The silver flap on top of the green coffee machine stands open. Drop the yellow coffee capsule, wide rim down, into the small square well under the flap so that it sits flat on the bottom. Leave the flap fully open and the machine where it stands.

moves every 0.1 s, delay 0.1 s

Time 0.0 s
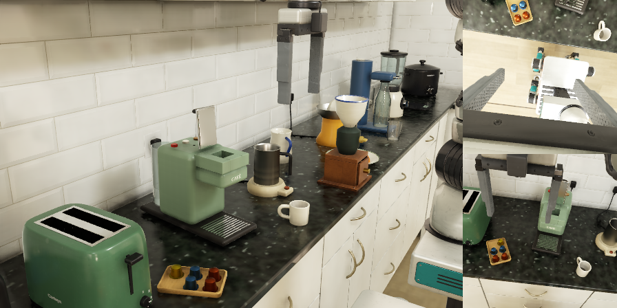C518 R534546485500600500555500583128e620495487

hold
R494507500500500501500
R484519501501499502497
R473534502502498504500
R463547502503496505485
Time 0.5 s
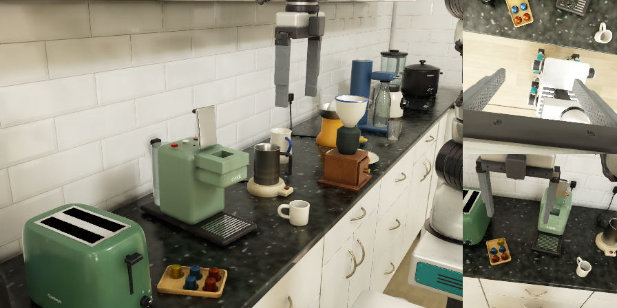C518 R531550485498600501555500584125e618495487

R456554502503496506500
R453558502503496506486
R452560502503496507500
R452560502504495507485
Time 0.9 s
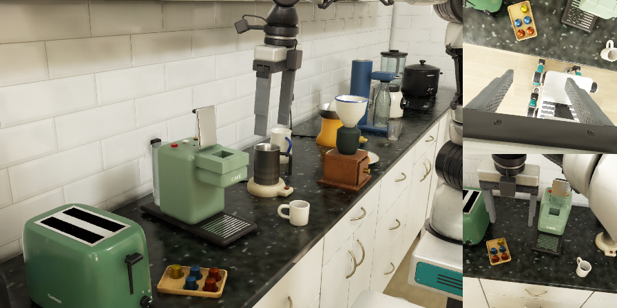C518 R517567485493600504551501586096e610497484

R452560502504495507500
R452560502504495507486
R452560503503496507500
R453560503503496508485
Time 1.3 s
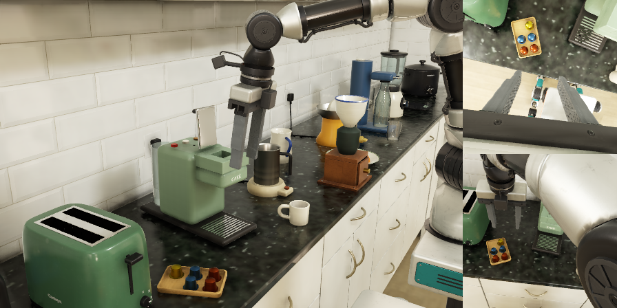C518 R502586486486599507546500589067e599501481

R454561503503496508500
R455561503503496508485
R456562504504495508500
R457563504504495507497e460526489
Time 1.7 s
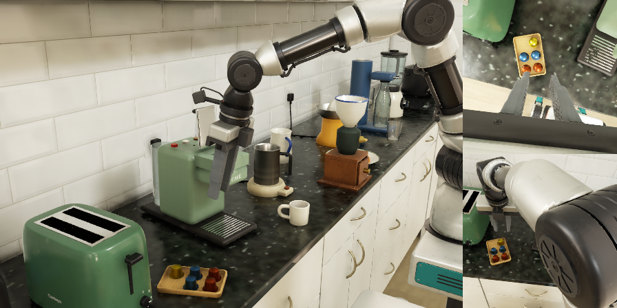C518 R488605487478597510543501591037e586507479

R458564505504495507500e459529489
R459564505503496507500
R463563506503496507500
R468560506
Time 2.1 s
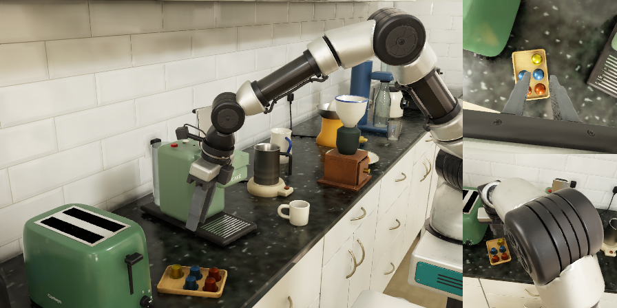C518 R475625489471595512538500592034e573516476

R474552505
R480542504
R487529503
R493516502
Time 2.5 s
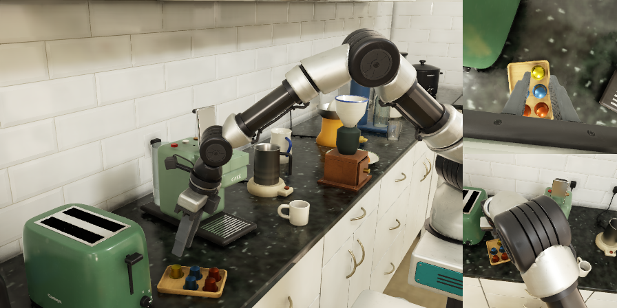C518 R468640490469594513537500593034e564525475

hold
hold
hold
R500502500
R497511501
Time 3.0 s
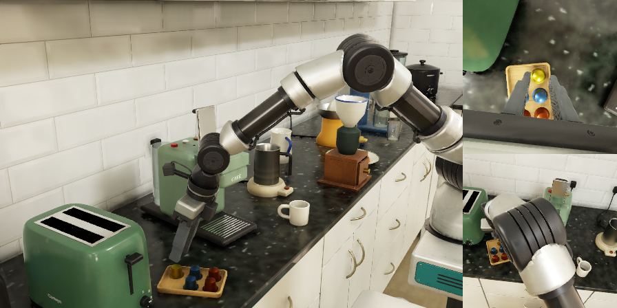C518 R467642490469594513537500593034e563526476

R494522502
R492526502
R493524502
R496515501
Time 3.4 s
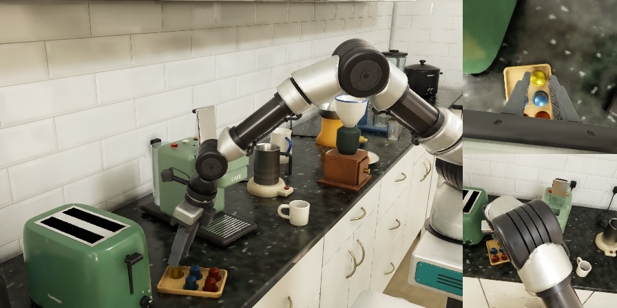C518 R466648491469594513537500593034e560531476

R498508500
hold
R500501500500500501497
hold
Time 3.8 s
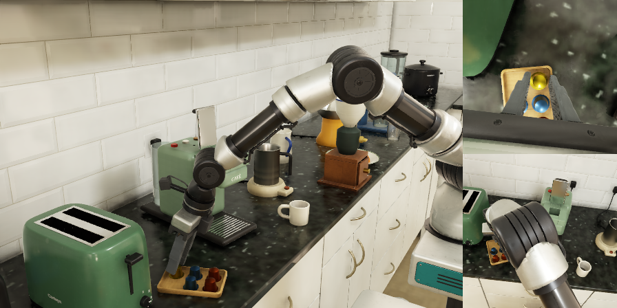C518 R465650491469594513537500593034e559532476

R500500500500500500497
hold
R500500500500500500497
R500500500
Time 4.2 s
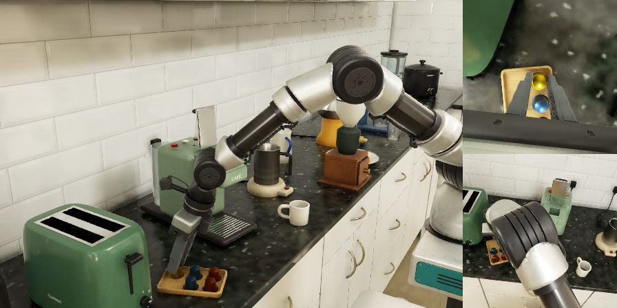C518 R465650491468594513537500593025e559532476

R500500500500500500497
hold
hold
hold
R501484500
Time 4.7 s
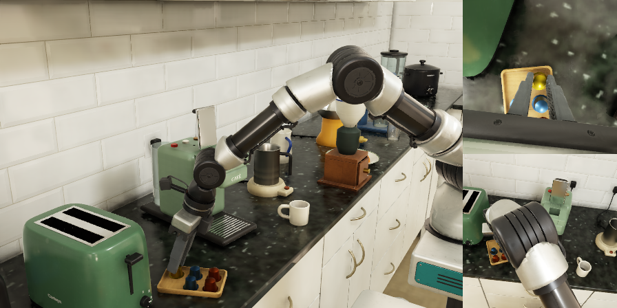C518 R465650491468594513537500593024e559532476

R503468501
R505447504500501500500
R508435508500502500500
R509429513500504500500
